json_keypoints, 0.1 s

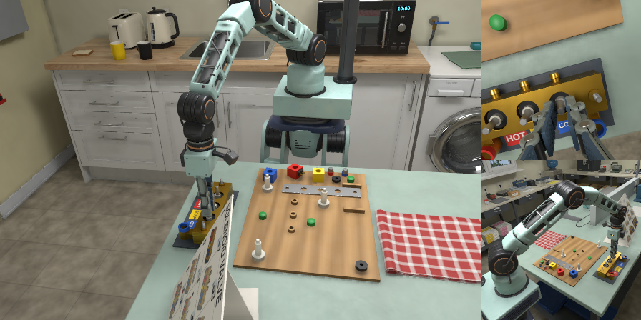R 623 -178 80, 1 0 -100, 100 7 1, 15. Base. Camera 1386 148 709, -82 -25 -51, -26 96 -5
{"arm": {"points": [622.5, -177.8, 200.1, 605.8, -179.1, 80.0, 641.1, -176.6, 80.3]}, "base": [0.0, 0.0, 0.000]}

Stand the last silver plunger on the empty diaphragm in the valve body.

{"arm": {"points": [622.6, -177.9, 200.7, 601.8, -179.5, 80.5, 645.3, -176.3, 80.9]}, "base": [-0.1, -0.1, 0.000]}
